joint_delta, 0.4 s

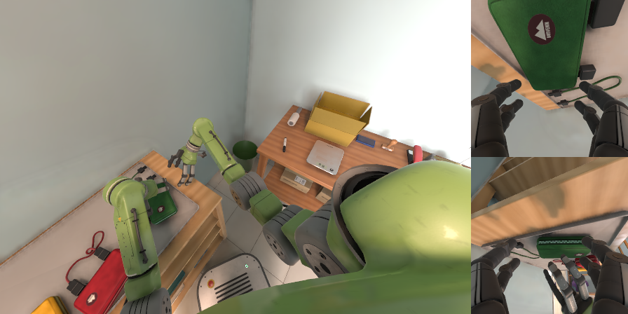R joints -13 20 41 43 85 -126 -127, 558 75 86, -15 63 -77, -97 -23 0, 103, tips 18 -60 146, 18 59 146, -18 59 146, -18 -59 146. L joints -2 -28 56 94 34 -112 -49, 518 192 88, 51 3 -86, -5 100 0, 92, tips 18 55 147, 18 -53 147, -18 -53 147, -18 52 147. Torso joints 726. Base. Head -22 52. Camera 103 -27 704, 57 -23 -79, -37 -93 0

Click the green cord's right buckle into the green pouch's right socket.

R500500500500500500500501i500500500m500500500r500500500 L587577474438638515262474t500489500i500517500m500518500r500481500 B500500500
